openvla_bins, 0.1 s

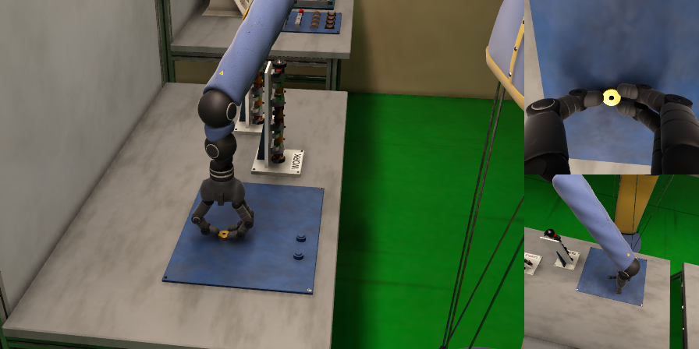R -98 156 1734, 0 86 51, 100 2 -5, 19, tips 0 -23 158, 15 17 161, -15 19 160. Base. Camera 1022, 0 -86 -51

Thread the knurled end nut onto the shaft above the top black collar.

128 128 128 128 128 128 7 128 128 128 128 128 128 128 128 128 128 128 128
